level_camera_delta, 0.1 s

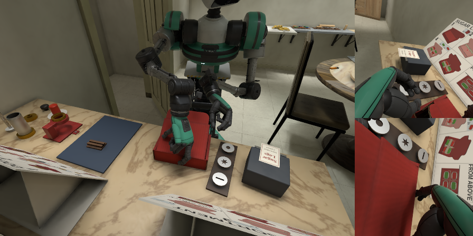R -17 441 403, -50 86 8, 57 39 -72, 96, tips 15 -8 123, 24 103 125, 6 102 125, -10 41 66, -22 39 59. L 148 414 489, -39 57 -72, -90 -8 42, 9, tips 16 -37 122, 23 -59 124, 6 -62 124, -10 -40 65, -21 -39 59. Base. Camera 512, 0 61 80, 100 0 0

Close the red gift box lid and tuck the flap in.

R500501500500500500496t502504501i500498501m500500500r500500500l500500500 L514491508495506490499t500498500i500502500m500501500r500500499l500499499 B500500500
